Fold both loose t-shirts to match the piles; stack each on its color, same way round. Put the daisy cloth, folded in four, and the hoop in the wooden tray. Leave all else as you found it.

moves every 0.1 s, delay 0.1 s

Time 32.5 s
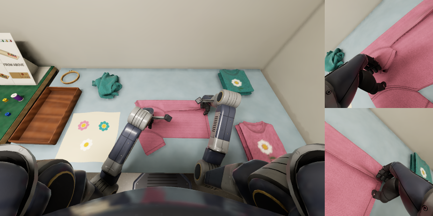C558 R566653339500599486499514599038t515520624i521573625m504573625r488574622l472576609e550634254 L489652318500599487501487401037t515479625i521426625m504427626r488426622l472425609e450635241 E500558

R500491480503500500500 L499493482503500500500
R500490487503500500500 L499492488503500500500
R499491491 L500492491503500500500
R499495495501500500500 L500495495
hold
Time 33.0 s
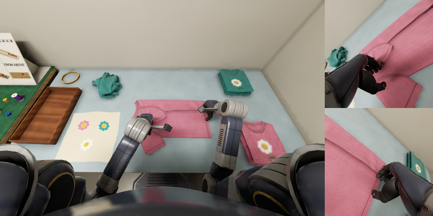C558 R566649330500600491499509600038t515520624i521573625m504573625r488574622l472576609e555635244 L489649309500600491501491400037t515479625i521426625m504427626r488426622l472425609e450634231 E500558

hold
hold
R500499499
R500499498t500503500i500497500m500497500r500497500l501497500 L500499498t500498500i500503500m500503500r500503500l501502500
R500499494501500500500t500507499m500498499 L500500494t500494499i500502500m500502499
R500500489t500502500m500498500l500498500 L500500488501500500500t500498500i500502500m500502500l500502500
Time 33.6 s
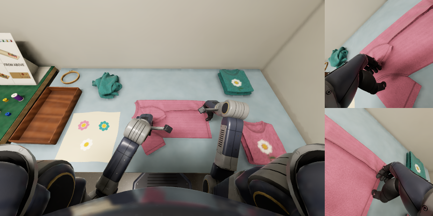C558 R566649329500600491500509600035t515522624i521572625m504571625r488572622l472574609e556635243 L489648308500600491501491400035t515478624i521428625m504429625r488428622l472426609e450634231 E500558

R500500483502500500500t501507499i500496499m500498499 L500500482503500500500t500494499i500502500m500502500
R500500479503500500500t500498500i500499500m500501500 L499500478504500500500t501489497i500506499m500504499
R500500476504500500500i500501500m500500501 L499500475504500500500t500502500i500501500m500499500
R500500475504500500500t500496501m500500501 L499500474504500500500m500498500
R500501476504500500500 L499501475504500500500i500497501
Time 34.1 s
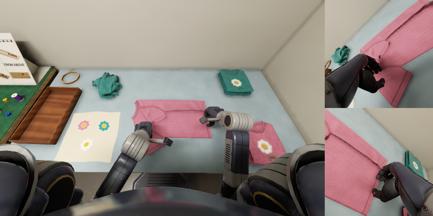C558 R566649319501600497500503600031t515524624i521570625m504571625r488571622l472573609e563633229 L489649298500600497501497400026t516472623i521432625m504431625r488429622l472427609e449629216 E500558

R500501477505500500500 L499502477504500500500e490479464
R500502479504500500500e518480460 L499502478504500500500
R499502480504500501500e515479464 L500502479504500500500
R499503481504500501500e510477466 L500503481504500500500
R500505483503500500500 L500504483503500500500
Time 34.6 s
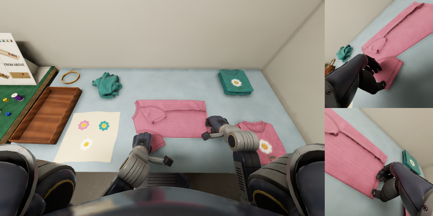C558 R566650308500600505500495600033t515523624i521570625m504570626r488571622l472573609e572623208 L489649287500600505501505400032t515477624i521429626m504429625r488429622l472427609e442618198 E500558

R500509486 L499509486
R500513489 L499514489
R500513493 L500514493
R500510498 L500510497
hold
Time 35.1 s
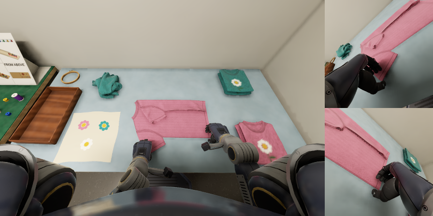C558 R566655302500600507499493600033t515523624i521570625m504570626r488571622l472573609e574614196 L489655281500600507501507400032t515477624i521429626m504429625r488429622l472427609e437610192 E500558

hold
L500500500
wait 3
L500500501
R500501501
L500501501
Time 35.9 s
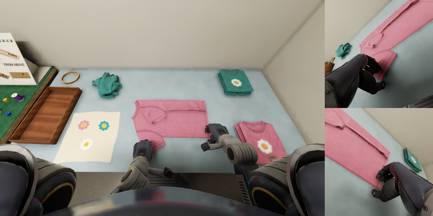C558 R566656303500600507499493600033t515523624i521570625m504570626r488571622l472573609e574614196 L489656281500600507501507400032t515477624i521429626m504429625r488429622l472427609e437610192 E500558

hold
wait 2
R499501500 L500501500
R499502500 L500502500
R500503500 L499503500
R500503499 L499503500
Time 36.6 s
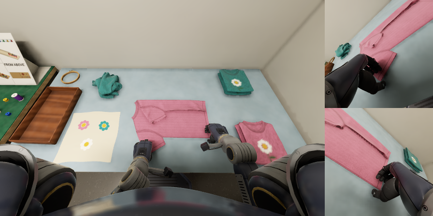C558 R566656303500600507499493600033t515523624i521570625m504570626r488571622l472573609e574614196 L489657281500600507501507400032t515477624i521429626m504429625r488429622l472427609e437611192 E500558

R500504499
L500503500t499500501
hold
Rt500499500
R500503501t500503500i500497500m500495499r500495500l500496500 Lt499496500i500505500m500504500r500504500l500505500
R500503502t500504500i500496500l500495500 L500504501t500495500i500506500r500505500
R500503503i500496500m500495500r500495500l500495500 L499504503t500495500i500506500m500504500r500505500l500505500
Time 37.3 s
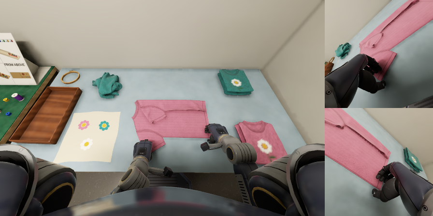C558 R566657303500600506499494600031t515524624i521570625m504569625r488570622l472572609e574614197 L489656282500600506501506400030t515476625i521431626m504430625r488430622l472428609e437611192 E500558

R500504504t500505500i500496500m500496500r500495500l500495500 L499504504t500494500i500506500m500504501r500505500l501505500
R501504504t500505500i500496500m500496500r500495500l500494500 L499504505t500493499i500506499m500504500r500505500l501505500
R501504504i500496500m500495500r500494500l501494500 L499504505t500492499i500506500m500505500r500505500l500505500
R500504505t500506500i500496500m500496500r500494500l501494500 L499504505t500492499i500505500m500506500r500505500l500504500
R500504505t500507500i500496500m500495500r500494500l500494500 L500503505501500500500i500505500m500505500r500505500l500504500
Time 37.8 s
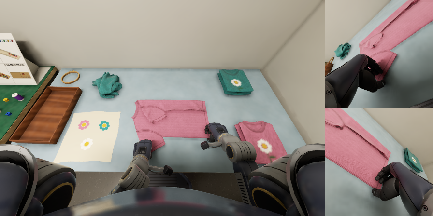C558 R566657304500600506499494600021t515526625i521563625m504561625r488561622l472563609e574616198 L489657283500600506501506400018t515472625i521441625m504437625r488439622l473437609e438612193 E500558

R501504504t500507499i500496500m500495500r500494500l500494500 L500503504t500494500i500506500m500506500r500505500l500504500
R501504504t500508499i500496500m500495500r500494500l500494500 L499503504t500495500i500506500m500506500r500506500l500504500
R500504504t500508499i500495500m500495500r500494500l500494500 L499503504t500494500i500506500m500506500r500506500l500504500
R500503504i500495500m500495500r500494499l500494500 L499504504t500493499i500506498m500506499r500506500l500505500
R500503504t500505500i500495500m500495500 L499503504t500493499m500506499r500506500l500505500
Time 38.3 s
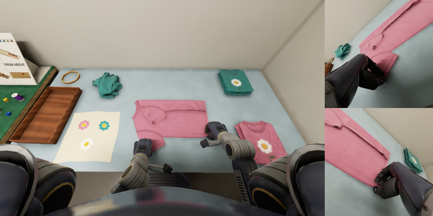C558 R566657306500600507499493600007t515533624i521556625m504554625r488551622l472553610e574617200 L489657284500600507500507400003t515465625i521449626m504446626r488447622l472443609e438613194 E500558

Rt500505500i500495500m500495500 Lt500493500m500506500l500505500
Rt500505500i500495500m500496500r500499500 Ll500504500
Rt500507500i500495499 Lt501491499
R500504500500500500500t501508498 Lt501490498
Rt502522492i498488496m501493497 Lt502482494i499506498m501504498
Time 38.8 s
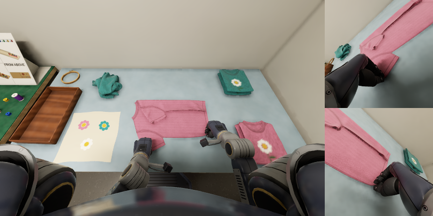C558 R566656307500600507499493600000t515536626i521551626m504549626r488547621l472549610e573618201 L489656285501600507501507400000t514463626i521454624m504453626r488453622l472450609e439613195 E500558

Rt504533485i497482492m501490495 L500504500t504471487i498512494m501507495
Rt505537482i498480491m501489494 Lt505464481i498517491m501509494
hold
Ri497481491 Lt506470484i496518491
hold
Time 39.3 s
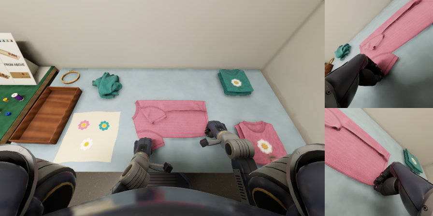C558 R566657307500600507499493600000t513538625i521549625m503548626r488547621l472549610e574618201 L489657285500600507501507400000t514453623i522451625m504454625r488453622l472451609e439613194 E500558

Lt506472485
hold
R501501499499500500500 L500499500
R501498499498500500500 L500493501498500500500
R500495500498500500500 L500488502
R500494501498500500500 L499486502498500500500
R500493502498500500500 L499485502497500500500
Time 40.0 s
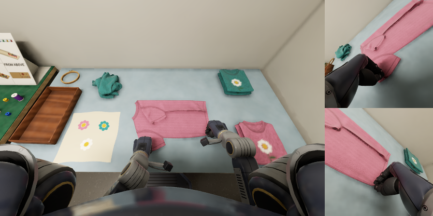C558 R566655306500600505500495600000t513538625i521549625m503548626r488547621l472549610e573618201 L489653285500600505501505400000t514453623i522451625m504454625r488453622l472451609e439614195 E500558

R500492502497500500500 L500483504497500500500
R500491503497500500500 L500481507497500500500
R499491504497500500500 L500481509497500500500
R499492504497500500500 L500481511497500500500
R500492505496500500500 L500482512496500500500
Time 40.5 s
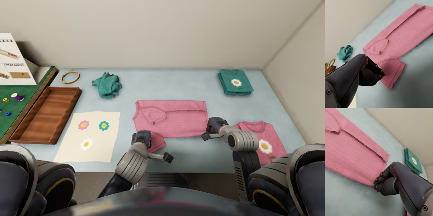C558 R566651308500600500500500600000t513539625i521549625m503548626r488547621l472549610e572623208 L489643289500600500501500400000t514453623i523451625m504454625r488453622l472451609e445621202 E500558

R500492505496500500500 L500482513496500500500
R500492506497500500500 L500483514497500500500t501504501i498499500m500496500r500496500l501497500
R500495504498499500500 L499489510498500500500
R499498501 L499495504t501498499i498503498m500498500l500497500
Lt503478490i498515494m501504498
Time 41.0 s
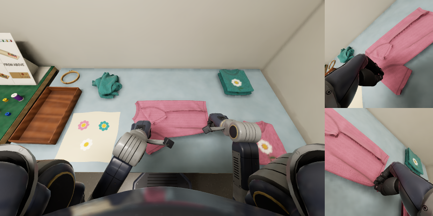C558 R566647310500600494499506600000t513539625i521549625m503548626r488547621l472549610e568629217 L488636294500600495501495400000t514455624i521448626m504452624r488450622l473448609e450632223 E500558

L500500499500500500500t504473486i498518492m501506497
Lt504476488i499517492
Lt503482492i498514494m500504498
Lt504481491i499515493m500505497
hold
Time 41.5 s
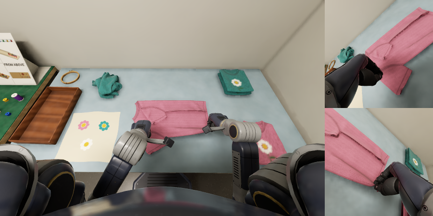C558 R566647310500600494499506600000t513539625i521549625m503548626r488547621l472549610e568629218 L489636295500600494501494400000t514452623i519446626m504451625r488449622l472447609e450632225 E500558

Lt504482492i500516494
Lt504481490i498516493
Lt503483492i498515494
Lt503485493i499514494m500504498
Lt504484492i500516494
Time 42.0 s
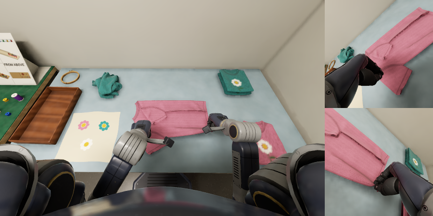C558 R566647310500600494499506600000t513539625i521549625m503548626r488547621l472549610e568629218 L489636295500600494501494400000t514451622i522447626m504451625r488449622l472447609e450632225 E500558

Lt503485493i498514494
Li497513495m501504498
Lt503487494i496511495
hold
Lt503486494
Lt503484492i497514494
Lt503483492m500505497
Li498515494
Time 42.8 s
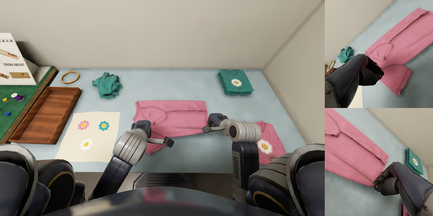C558 R566647310500600494499506600000t513539625i521549625m503548626r488547621l472549610e568629218 L489636295500600494501494400000t514451622i521447626m504451625r488449622l472447609e450632224 E500558

Lt504484493
Lt504486493i500515494m501504498
Lt504488495i500513495
hold
Lt503487494i498513495m501504498
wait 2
Lt503488495i498512495
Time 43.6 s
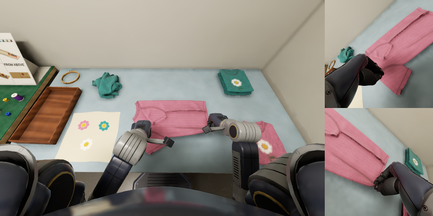C558 R566647310500600494499506600000t513539625i521549625m503548626r488547621l472549610e568629218 L489636295500600494501494400000t514451622i522447626m504451625r488449622l472447609e450632224 E500558

hold
hold
Lt503487494i498513495
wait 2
Lt503489495i498512495
Lm501503498
Lt503488495i499513495m501504498
Lt504485493i499515494m501505498
Lt503484493
Lt503487494i497512495m500504498
L500501498t502491495i497509496m500502498r500498500l500498501
L500503496t501506500i499497499m500494499r499489500l499492501
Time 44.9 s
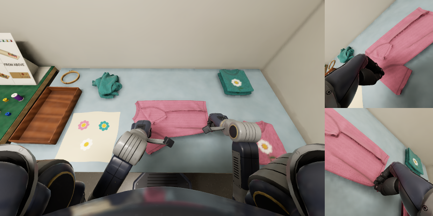C558 R566647310500600494499506600000t513539625i521549625m503548626r488547621l472549610e568629218 L489636295500600494501494400000t514450622i523448626m504451625r488449622l472447609e450632224 E500558

L501506494502500500500t501521502i499485500m499482501r500484500l500482500
L501509492t501527503i500485499m499479501r500484500l499482500
L502511490503500500500t500524503i499485500m500485501l501488499
L502513490503500500500i499491500m501492500r500492500l501494499
L501515491503500500500t500505500
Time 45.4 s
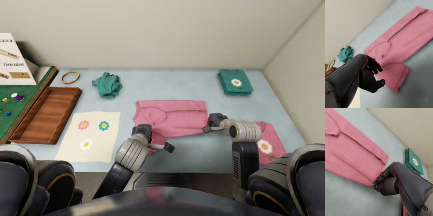C558 R566647310500600494499506600000t513539625i521549625m503548626r488547621l472549610e568629218 L489639292500600497501497400029t515475625i522432625m503430625r487431622l471427610e449628213 E500558

L501515492503500500500
L501515493503500500500
L500515494503500500500
L500516495
L500516496501500500500
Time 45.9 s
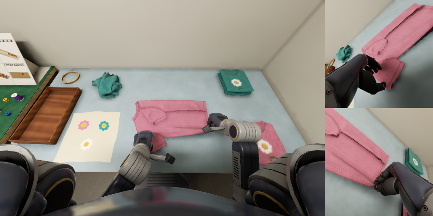C558 R566647310500600494499506600000t513539625i521549625m503548626r488547621l472549610e568629218 L490648288500600502501502400038t515480625i521427626m504427625r487426622l472425609e444620201 E500558

L500516497
L500515498
L499512499
L500508499
L500505499
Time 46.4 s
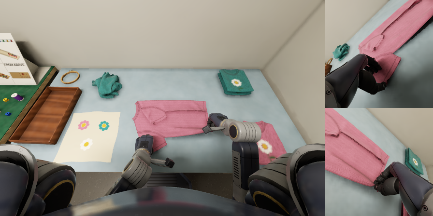C558 R566647310500600494499506600000t513539625i521549625m503548626r488547621l472549610e568629218 L490656287500600503501503400038t515480625i521427626m504427625r487426622l472425609e442617197 E500558

hold
hold
hold
L500503501t501497500i500503500m500502500r500503500l500503500
Lt500494500i500506500m500505500r500506500l500506500
L499503502i500506500r500506500
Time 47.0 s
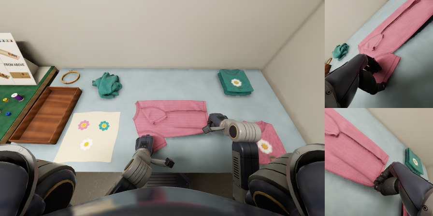C558 R566647310500600494499506600000t513539625i521549625m503548626r488547621l472549610e568629218 L490657287500600503501503400036t515479624i521428626m504428625r487428622l472426609e442617198 E500558

Li500506500m500505500r500506500l500505500
L499503502t501495500i500506500m500505500r500506500l500505500
L500503502i500506500m500505500r500506500l500505500
L500503503t501495500i500507500m500505500r500506500l500505500
Lt500495500i500507500m500505500r500506500l500505500
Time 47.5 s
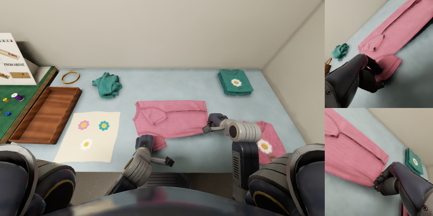C558 R566647310500600494499506600000t513539625i521549625m503548626r488547621l472549610e568629218 L490657288500600503501503400021t515473624i521438626m504436625r487438622l472435609e442618198 E500558

L499504502t500495500i500507499m500505500r500506499l500505500
L499504502t500495500i500508499m500505500r500506499l500505500
Lt500495500i500507500m500505500r500506500l500505500
L499503501t500495500i500506500m500505500r500505500l501505500
L499504502t500494500i500507499m500505500r500505500l501505500
